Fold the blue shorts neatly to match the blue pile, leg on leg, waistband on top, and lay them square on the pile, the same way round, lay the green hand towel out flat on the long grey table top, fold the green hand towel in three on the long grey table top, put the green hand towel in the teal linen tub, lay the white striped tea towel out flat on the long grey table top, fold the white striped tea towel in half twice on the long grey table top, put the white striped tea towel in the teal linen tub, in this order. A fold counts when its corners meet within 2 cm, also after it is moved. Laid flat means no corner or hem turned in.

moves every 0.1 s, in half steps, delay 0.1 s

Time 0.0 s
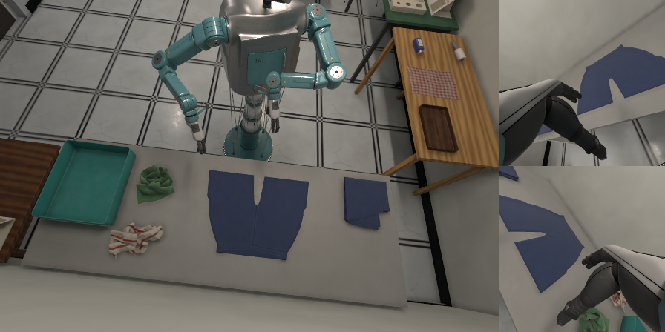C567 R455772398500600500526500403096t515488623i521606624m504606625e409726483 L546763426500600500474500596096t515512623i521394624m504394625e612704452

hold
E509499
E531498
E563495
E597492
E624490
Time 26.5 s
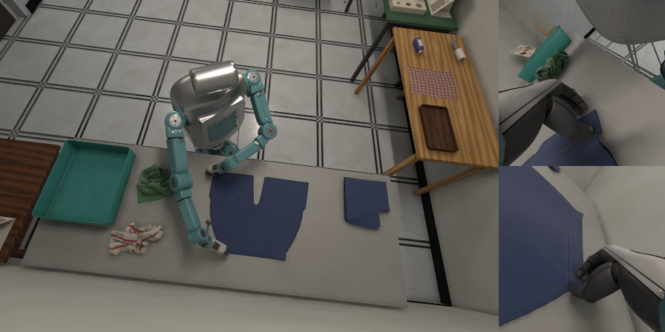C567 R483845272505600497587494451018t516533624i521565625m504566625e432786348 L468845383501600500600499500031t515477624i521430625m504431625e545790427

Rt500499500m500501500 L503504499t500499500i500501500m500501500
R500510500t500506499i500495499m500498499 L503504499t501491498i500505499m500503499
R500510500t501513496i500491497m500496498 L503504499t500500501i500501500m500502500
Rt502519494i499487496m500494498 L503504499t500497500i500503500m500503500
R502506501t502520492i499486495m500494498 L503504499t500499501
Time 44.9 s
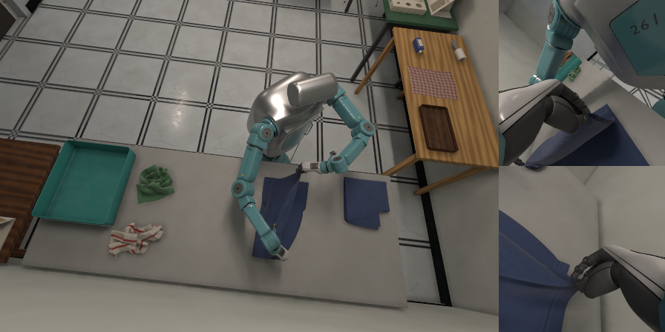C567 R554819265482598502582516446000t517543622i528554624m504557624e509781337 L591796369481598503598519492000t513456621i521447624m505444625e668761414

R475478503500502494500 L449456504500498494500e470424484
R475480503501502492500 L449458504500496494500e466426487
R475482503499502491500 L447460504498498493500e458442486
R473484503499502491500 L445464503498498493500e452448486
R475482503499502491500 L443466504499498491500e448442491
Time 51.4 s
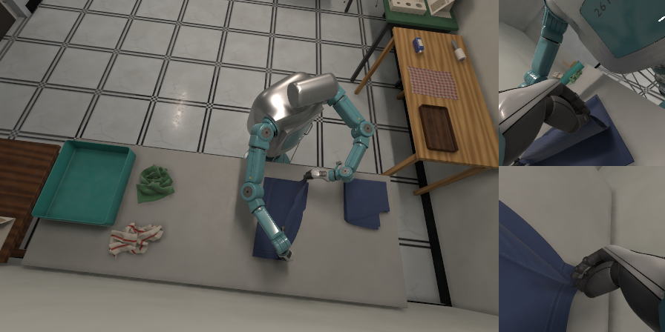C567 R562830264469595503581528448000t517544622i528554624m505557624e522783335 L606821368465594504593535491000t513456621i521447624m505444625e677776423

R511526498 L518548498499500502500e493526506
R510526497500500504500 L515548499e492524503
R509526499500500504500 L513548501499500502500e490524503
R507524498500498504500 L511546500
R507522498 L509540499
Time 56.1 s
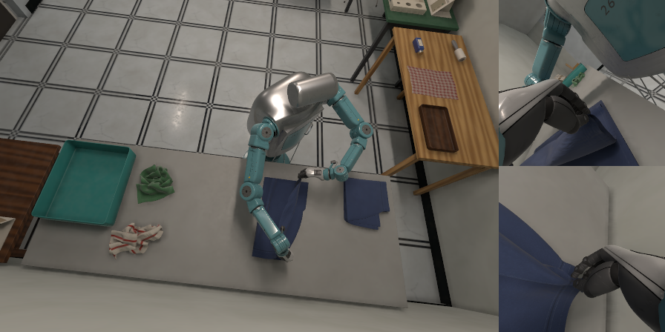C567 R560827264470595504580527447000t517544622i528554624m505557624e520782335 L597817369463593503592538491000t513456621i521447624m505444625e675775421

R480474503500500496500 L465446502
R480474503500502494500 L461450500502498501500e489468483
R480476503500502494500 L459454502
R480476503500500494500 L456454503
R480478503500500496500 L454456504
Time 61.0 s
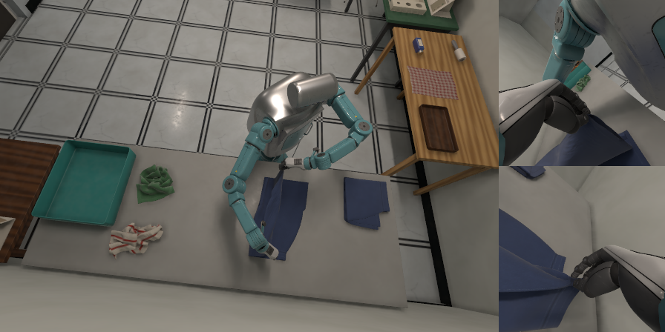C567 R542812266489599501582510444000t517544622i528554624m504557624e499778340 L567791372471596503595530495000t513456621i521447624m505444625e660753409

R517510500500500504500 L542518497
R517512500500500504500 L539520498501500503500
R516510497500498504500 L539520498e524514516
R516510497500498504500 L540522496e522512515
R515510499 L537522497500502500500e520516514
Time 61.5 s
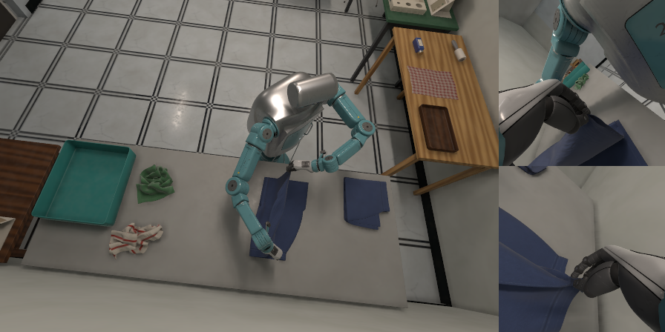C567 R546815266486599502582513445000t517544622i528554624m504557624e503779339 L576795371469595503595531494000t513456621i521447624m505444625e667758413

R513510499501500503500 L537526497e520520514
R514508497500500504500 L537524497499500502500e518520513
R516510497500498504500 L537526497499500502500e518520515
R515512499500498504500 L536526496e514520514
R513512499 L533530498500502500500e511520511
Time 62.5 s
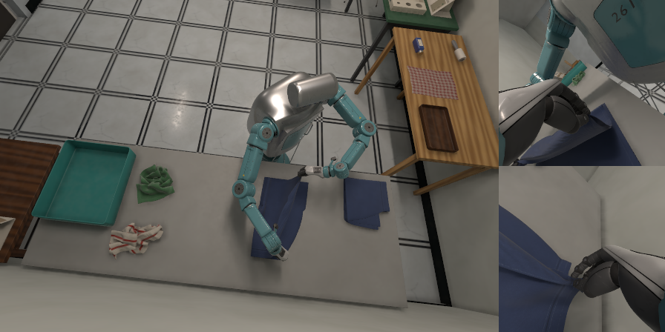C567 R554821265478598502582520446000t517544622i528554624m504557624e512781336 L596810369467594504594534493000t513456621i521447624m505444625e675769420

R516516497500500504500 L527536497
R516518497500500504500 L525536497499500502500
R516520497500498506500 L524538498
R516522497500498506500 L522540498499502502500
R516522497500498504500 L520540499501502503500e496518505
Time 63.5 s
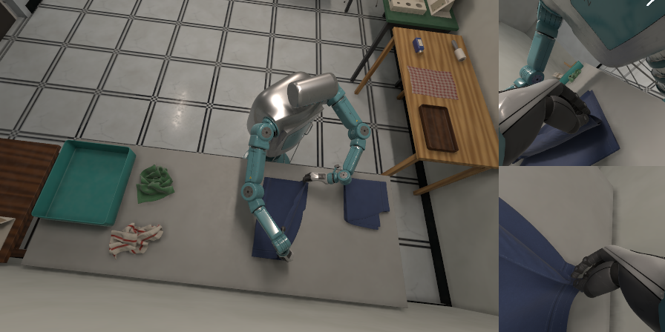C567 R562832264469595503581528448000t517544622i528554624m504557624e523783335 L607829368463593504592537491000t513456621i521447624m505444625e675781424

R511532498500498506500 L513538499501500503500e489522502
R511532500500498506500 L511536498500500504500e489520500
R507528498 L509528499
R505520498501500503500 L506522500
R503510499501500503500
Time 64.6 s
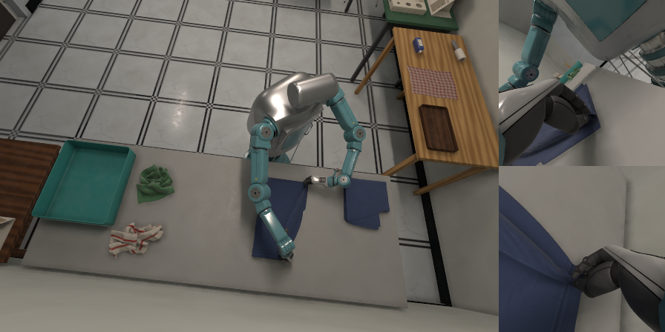C567 R565842263462593504579534450000t516544622i528554624m504557624e531784334 L612841368460592504591540491000t513456621i521447624m505444625e672787424

Rt501513495i495491496m500496498 L500502500t505489497i499510496m500507497
Rt502505498i498495498m500497499 Lt504496499i500505498m501503498
Rt502493501i499502499m501501500 Lt503507502i500496500m500498499
R501500498t501490502i498504500m501502501 L502500501t503510502i500494500m500496499
R501500498501500498500t501488502i499506500m501505501 Lt504512503i500492501m500494500
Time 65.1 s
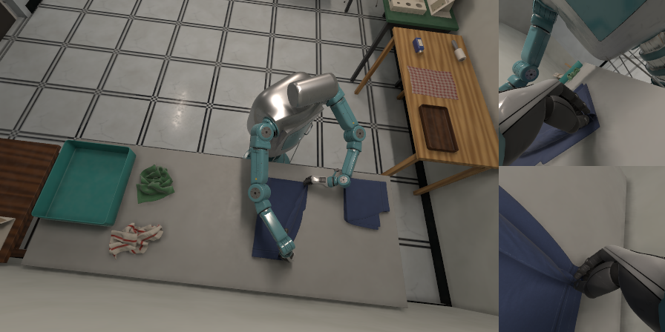C567 R565842263462593504579534450002t515541623i522557625m504558625e531784334 L612842368460592504591540491000t513459623i521445625m504444625e672787424

R503500499499500497500t500489501 L503500499
R503500499499500497500t500493500i500505500m500505500 Lt500506500i500495500m500495500
R503500499t500497500 L501500498499500497500
R504500500499502497500t500497500i500504500m500504500 L503500499t499503500i500497500m500496500
R504500500500502496500t500498500 L506500500500500496500t500503500i500497500
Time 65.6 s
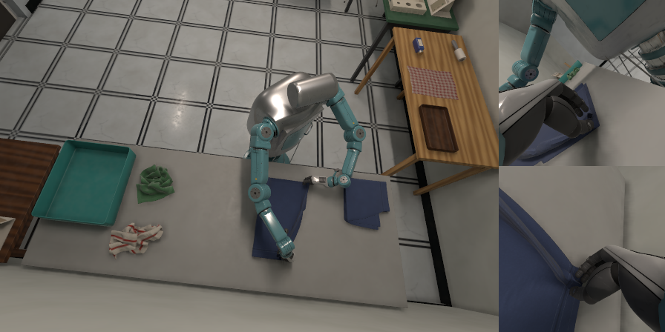C567 R566842263464593504580533450021t515529624i521564625m504564625e531784334 L612842368461592504592539491019t515470624i521436625m504436625e672787424

R507500498498502493500t500497500i500504500m500504500 L509502499500500494500t500504500i500496500m500496500
R513500499497502490500 L513500499501500492500
R518500498498502489500 L520500499499500491500
R524500498499502487500 L529500498499500491500
R526500499499502487500 L531500497499500491500
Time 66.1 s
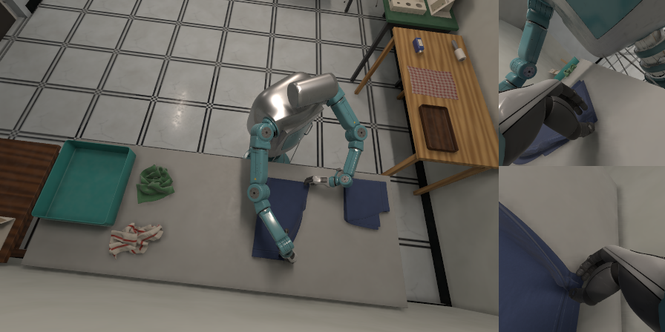C567 R568842263470595503581527448028t515526624i521568625m504568625e530786335 L615842367466594504594534491027t515474624i521432625m504432625e673785424

R526500499499504487500 L534500496500500489500
R524498498499504487500 L533498498498500489500
R525496501497504486500 L531496497498500489500
R522490504497506486500 L527490495500500489500
R517482506498506489500 L521480495500500489500
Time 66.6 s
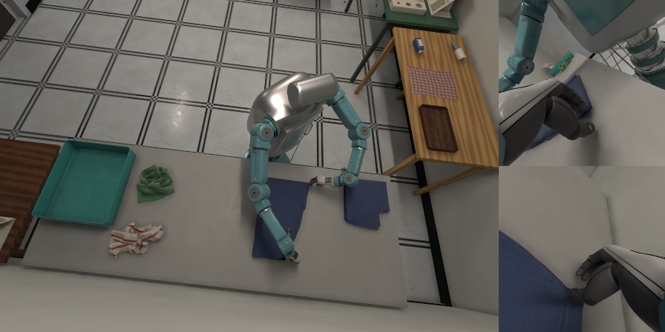C567 R577841263484599501582514444028t515526624i521569625m504569625e530787336 L625841366476597502597524490028t515474624i521432625m504431625e675782425

R512474509497506490500 L515474495499500491500e510468497
R509470510499504491500 L511470493499500491500
R507470511500504494500 L508470495500500494500
R505474510500504496500 L506472496500500496500
R503478510 L504476495500500496500
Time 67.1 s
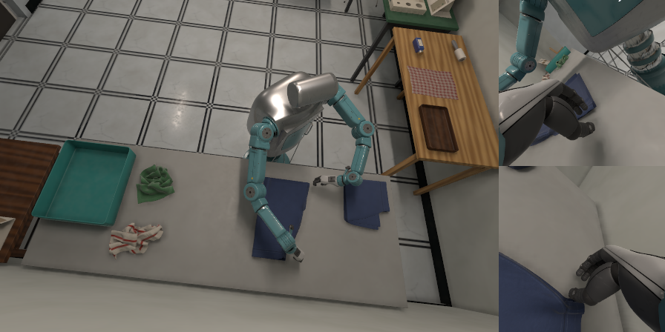C567 R580834265491600501580507440028t515526624i521569625m504569625e526789337 L629834365484599502598516490028t515474624i521432625m504431625e677775424

R502480507499502497500 L501482496
R499488504501502498500 L499488497
hold
hold
hold
R502496501 L500496500
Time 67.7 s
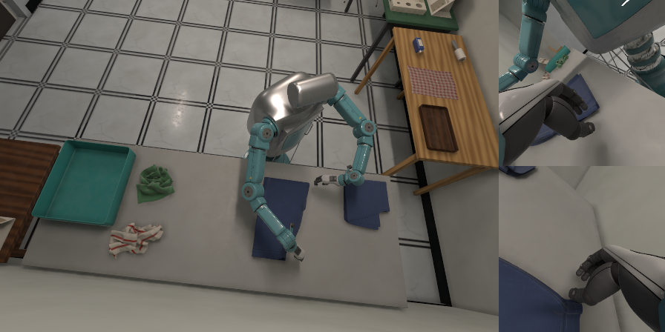C567 R580831266493600501579506439028t515526624i521569625m504569625e523789337 L629831364485599502598515490028t515474624i521432625m504431625e678773424

R502486501e502486501 L500486500e493512506
R500472500e505474504 L500472500498500499500e485514511
R500458500498500499500e508462507 L499462502e478504513
R500450500e510456508 L499452502e475490510
R500446500e511452506 L500446500e474482505
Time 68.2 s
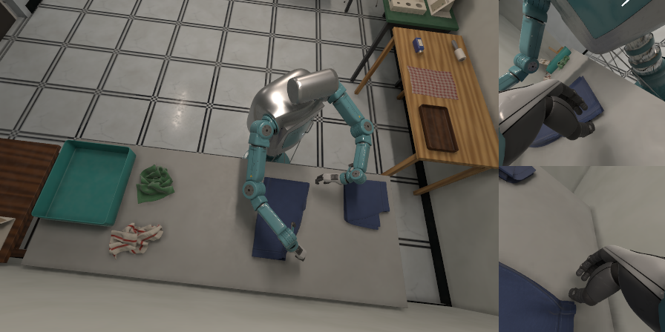C567 R580824266493600500579505439028t515526624i521569625m504569625e524784338 L629824364486599501598514490028t515474624i521432625m504431625e676774425

R500452500e511452506 L500452500e477476504
R500454500e509452505 L500456500e478472502
R500460500e509454505 L500460500e478468502
R500460500e511454506 L500460500e478468500
R500458500e511454506 L500460500e480466501
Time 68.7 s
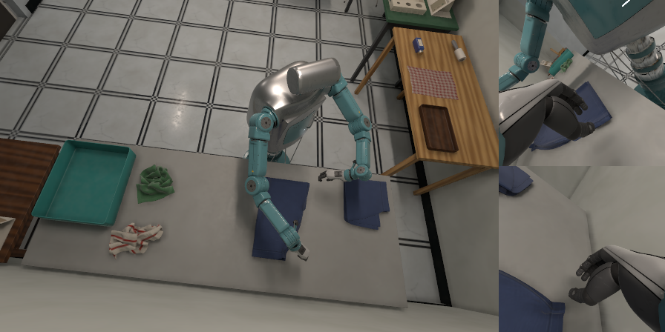C567 R580812266493600500579505439028t515526624i521569625m504569625e526771340 L629813364486599501598515490028t515474624i521432625m504431625e670767427

R500458500e509452505 L500458500e480464501
R500456500e509452505 L500456500e478464500
R500458500e511452506 L500458500e478464500
R500458500e511450506 L500458500e479462499
R500456500e511448504 L500456500e479460499
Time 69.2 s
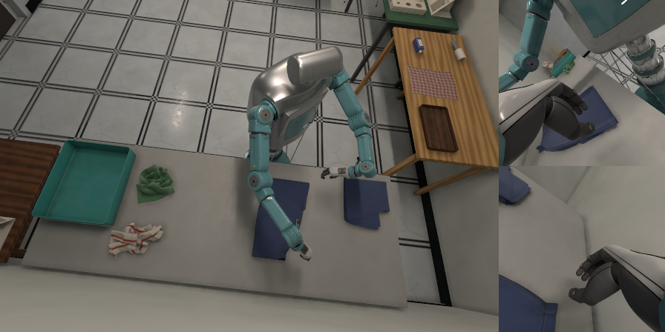C567 R580800266493600500579506439028t515526624i521569625m504569625e529759341 L629800364486599501598514490028t515474624i521432625m504431625e664758427

R501456498e511448504 L500456500e479460499
R500464500e513452505 L498464499e477464498
R500476500e512460507 L500474500e477470498
Le482488497
R500500500502500501500
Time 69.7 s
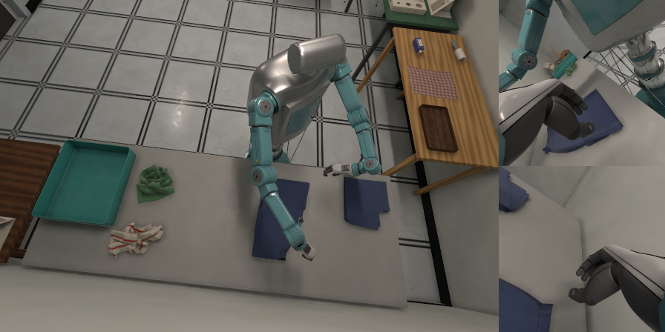C567 R580791266493600500579505439028t515526624i521569625m504569625e532746343 L629791364485599501598515490028t515474624i521432625m504431625e659748427

hold
hold
hold
hold
L500498500502500501500 B496497496
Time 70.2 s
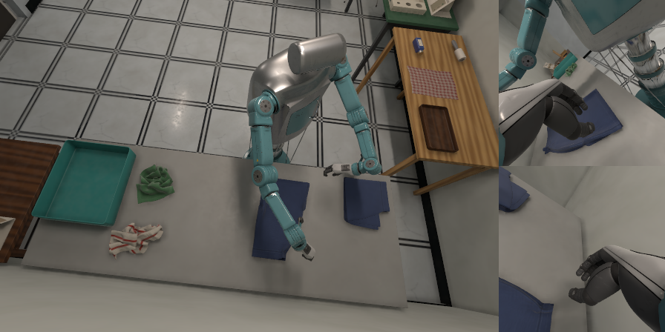C567 R580791266493600501579506439028t515526624i521569625m504569625e533745343 L629791364486599501598514490028t515474624i521432625m504431625e658748427

B487489485
B476480472
B466472461
B459466454
B455463450
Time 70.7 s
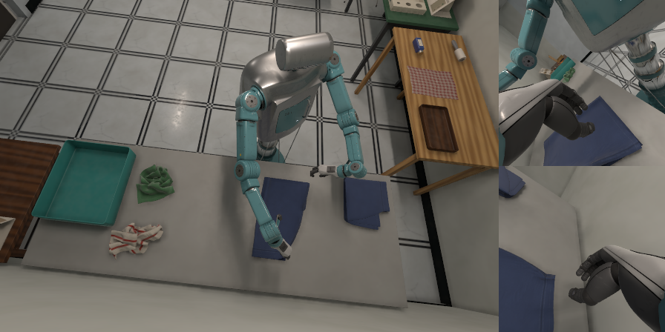C567 R554791268493600501574506433028t515526624i521569625m504569625e513745348 L611791363485599503597515483028t515474624i521432625m504431625e643748423

B454464449
B458467452
B465471460
B474478470
B485487482
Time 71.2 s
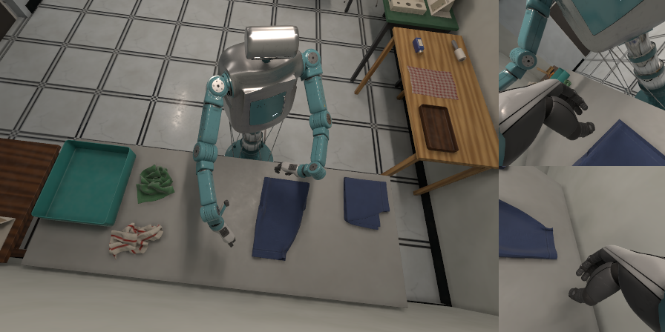C567 R488791284494600502560506421028t515526624i521569625m504569625e466745368 L561791366487599505592514465028t515474624i521432625m504431625e608748419

hold
hold
hold
hold
hold
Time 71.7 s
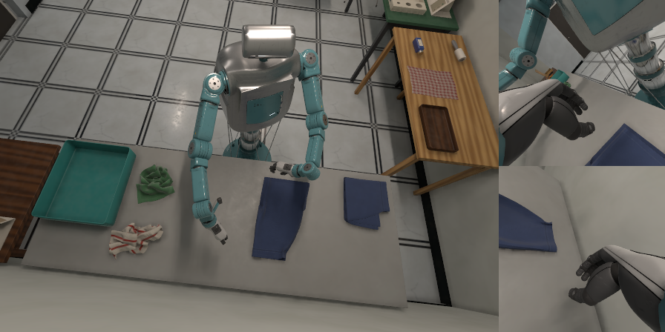C567 R483791286493600503559506419028t515526624i521569625m504569625e459745373 L558791366486599506592515463028t515474624i521432625m504431625e602748418

hold
hold
hold
E513502
E537506
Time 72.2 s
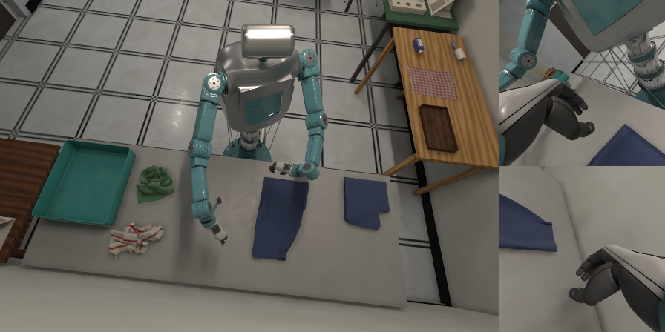C567 R482791286493600503559506419028t515526624i521569625m504569625e458745373 L557791366486599506592515463028t515474624i521432625m504431625e602748418

E561510
E567511
E551509
hold
hold
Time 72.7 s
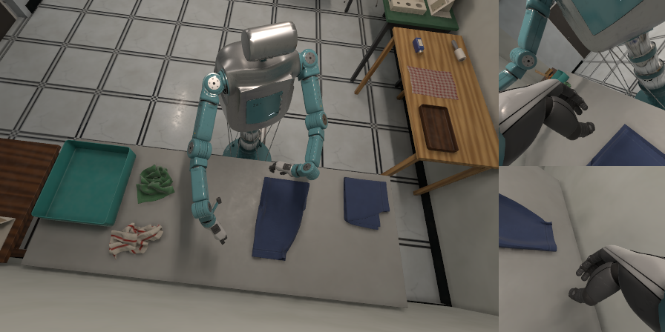C567 R482791286494600503559506419028t515526624i521569625m504569625e458745373 L557791366486599506592515463028t515474624i521432625m504431625e602748418

hold
hold
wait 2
R503502508 L507502498501494498500
R509504516500498500500 L512504498501488498500
R513508527501496498500 L518506498501480496500
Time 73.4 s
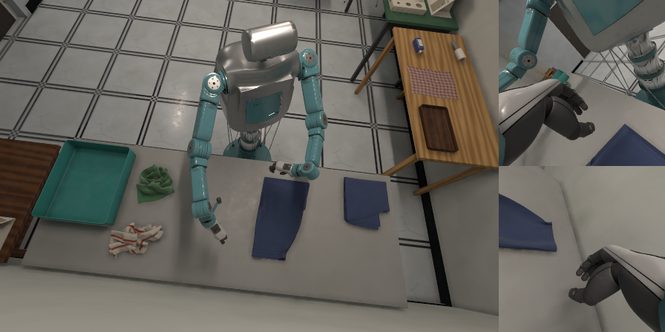C567 R482791286494600503559506419028t515526624i521569625m504569625e458745373 L557791366487599506592514464028t515474624i521432625m504431625e602748419

R517508533499494497500 L525508497501474496500
R520510538499494497500 L527510496502470494500
R521510540499494497500 L530512495502468494500
R523512541501494498500 L530510495500468494500
R524512542501492498500 L531512497500468494500
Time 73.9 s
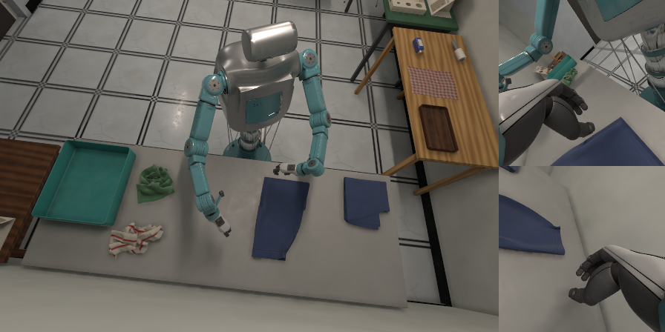C567 R487793295495600502563504422028t515526624i521569625m504569625e452754379 L564793365490599505599511487028t515474624i521432625m504431625e609753424

R525512540501492496500 L529512497500466494500
R523512539500494496500 L529512497501466496500
R521512539499494497500 L527510496500466496500
R521512539501494498500 L527512496500468496500
R523512539501494498500 L529512496500468496500
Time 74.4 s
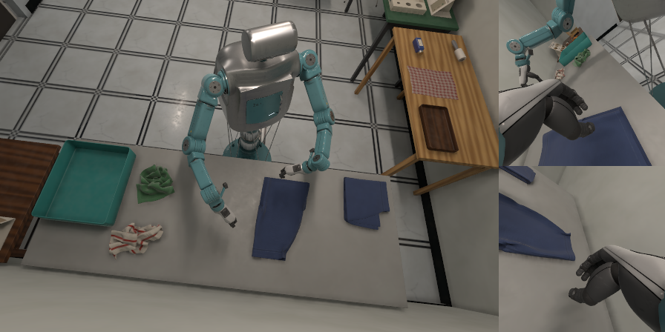C567 R493796306497600501567502426028t515526624i521569625m504569625e448761385 L571796364494600503598506518028t515474624i521432625m504431625e617758431

R524512537501492498500 L529512497500466496500
R524512537499492497500 L527512498500466496500
R524512537499494497500 L525512497500466496500
R524514537501494498500 L524514499500466496500
R524514537501492498500 L525514497499468497500
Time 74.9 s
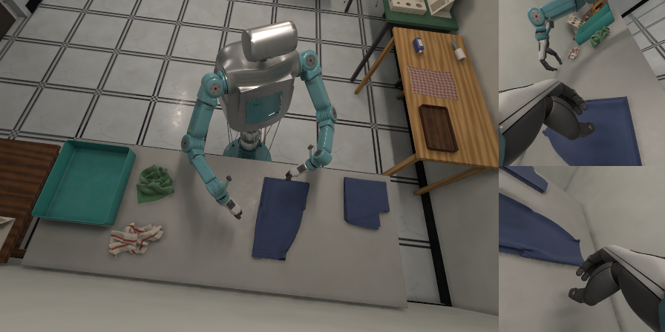C567 R499799315499600500571501430028t515526624i521569625m504569625e446765391 L578799363497600501590502544028t515474624i521432625m504431625e622762438

R525514536500492500500 L525514497501468498500
R525512536500494500500 L522512498501466498500
R525512536501494498500 L522512498499466497500
R525514536501494498500 L522512498499466497500
R525512534500492500500 L522514498498466499500
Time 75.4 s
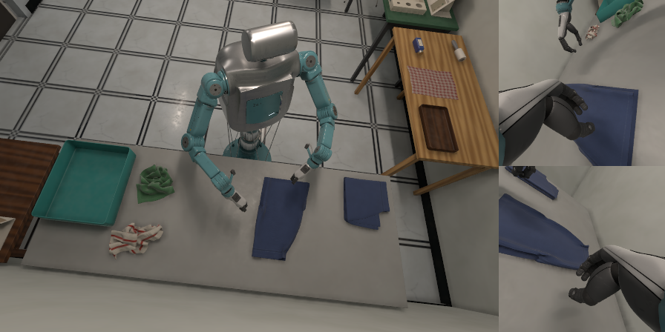C567 R506803325500600500576500435028t515526624i521569625m504569625e445769395 L585803362499600500570500571028t515474624i521432625m504431625e625765445

R524514533500492500500 L522514498498466499500
R524514531500494500500 L520514499500468500500
R526514532500494500500t500499500 L518514498500468500500e503508514
R526514532500494500500 L518514498500466500500
R526514532500492500500m500501500 L520514499500466500500t500501500i500499500
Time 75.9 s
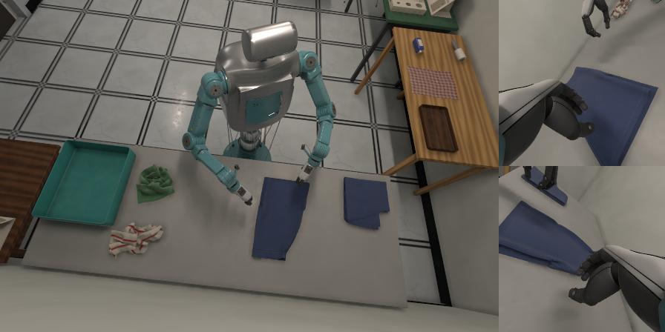C567 R512806333500600500579500439028t515526624i521569625m504569625e446772399 L590806362500600500548500588028t515474624i521432625m504431625e626768450

R524514531500492500500 L519514501500466500500
R524514531500494500500t500499500i500501500 L517514500501466498500m500499500
R524514531500494500500 L517514500501466498500
R524514531501492498500t500498500i500502500m500501500 L518514498500466500500t500501500i500499500
R527514530501492498500 L517516500500466500500
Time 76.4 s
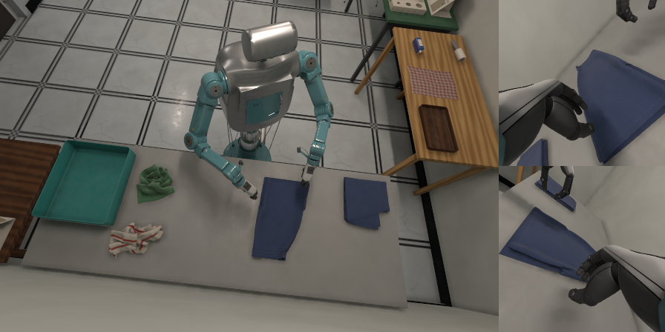C567 R519810342500600500583500445030t515524624i521569625m504569626e447775402 L596810362500600500515500599029t515475624i521431625m504431625e624772453

R527514530500494500500t500498500m500502500 L519514501500466500500t500502500i500499500m500499500
R525514529500494500500i500501500 L518514503500466500500
R525516529500494500500t500498500i500502500m500502500 L516514502500468500500i500499500m500498500
R526516527500494500500 L514516501501468498500i500499500m500499500
R528514528500492500500t500498500i500502500m500502500 L516516502499466497500t500502500i500498500m500498500
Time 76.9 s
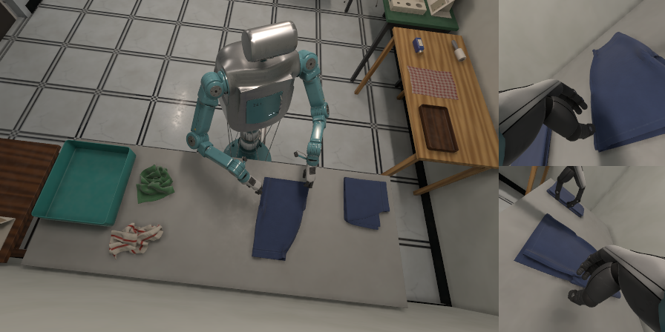C567 R526814350500600500587500450034t515522624i521571625m504572626e449778405 L600814362499600500484500599032t515477624i521430625m504429625e619776455

R528514528500492500500 L516516502498466499500m500499500
R526516527500494500500t500498500i500502500m500502500 L516516504500466500500i500498500m500498500
R526516527500494500500 L514514503500466500500m500499500
R526516527500494500500t501497500i500502500m500502500 L514514501501466498500t501502500i500498500m500498500
R526516527500492500500i500502500 L514516503500466500500i500499500m500499500
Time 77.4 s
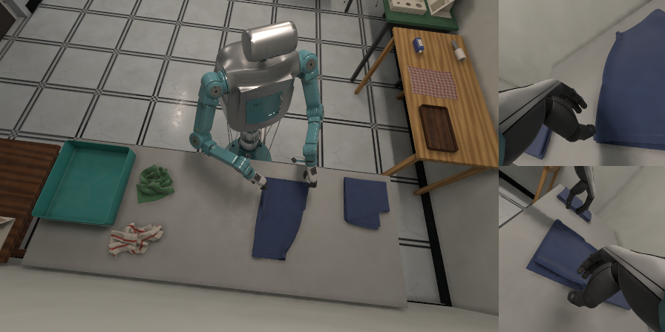C567 R533818357500600500590500456040t515520624i521574625m504574626e453780407 L605818363500600500455500589036t515479624i521427625m504427625e613779455

R527516525500492500500t500497500i500502500m500502500 L514516503500466500500t500502500i500498500m500498500
R527516525500494500500i500502500m500502499 L513516505500468500500i500499500e489498489
R527516525500494500500t500498500i500502500m500503499 L511516504501468498500t500502500i500498500m500498500e500492485
R527516525500494500500t500498500i500502500m500503500 L514516503501466498500e495494485
R528516526500492500500t500497500i500502500 L512516503500466500500t500503500i500498500m500498500
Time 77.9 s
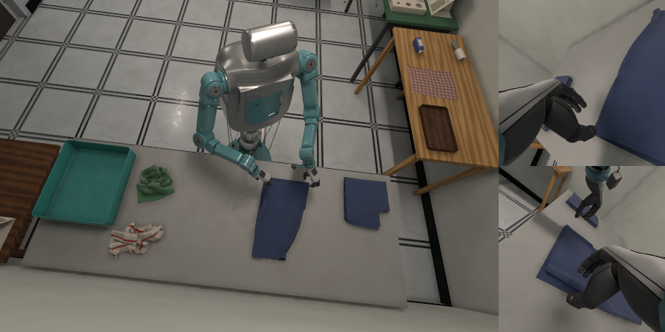C567 R540822364500600499592500461046t515517624i521577625m504577625e457782409 L608822364500600500430500571041t515481624i521425625m504425625e609779452

R527516524500492500500t500497500i500503500m500502500 L511514504500466500500
R528514522500494500500m500502500 L509516506500466500500i500498500m500498500
R524514520501494498500t500498500i500502500m500502500 L509516504500470500500m500499500
R521514519501494498500t500498500i500502500m500502500 L509514504500474500500t500501500m500499500
R518512516500496500500 L507510505500478500500
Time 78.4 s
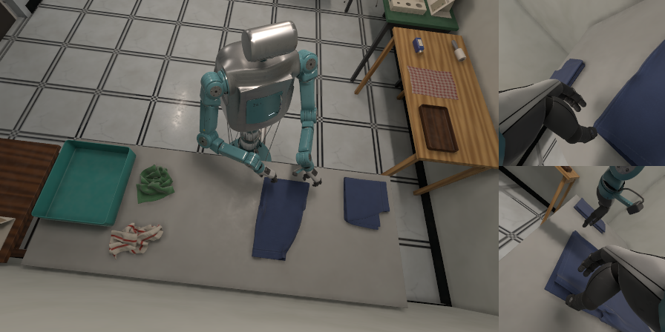C567 R547826370500600499594500466052t515513624i521580625m504580625e462784411 L611826365500600500413500549046t515483624i521423625m504422625e604779449

R515508510500496500500 L503508503500482500500
R509504506 L502504501
hold
hold
hold
R500508500t500499500m500501500 L500510500500498500500
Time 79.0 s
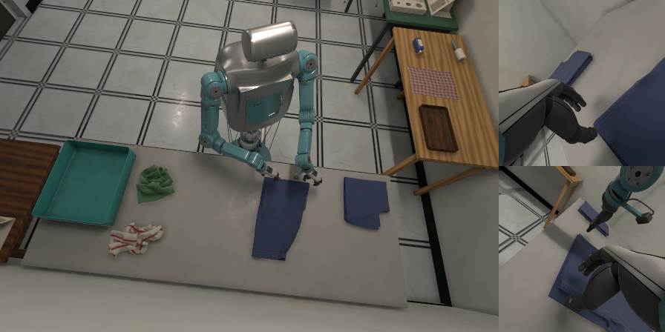C567 R551828373500600500595500470055t515512624i521582625m504582625e464784411 L612828365500600500406500535047t515484624i521422625m504422625e601779447

R501520498500496500500t500498500i500501500 L501520498500494500500t500501500i500499500m500499500
R502530494501494498500 L501530496500492500500
R503536493500492496500i500502500m500501500 L501536496502490501500
R503540493500492496500 L501540496501490503500t500501500
R500538494500492496500t500499500m500501500 L503538497499490502500
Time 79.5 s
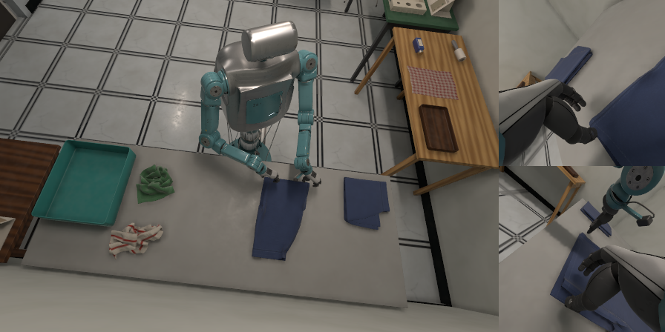C567 R551834372502600500596498474058t515510624i522583625m504583625e464784411 L612834365499600500405499530049t515485624i521421625m504421625e599778445

R502532494499492497500 L501532496500492500500
R501524496499494497500 L501524498500494500500
R501512498 L501512498500496500500
R500504500
hold
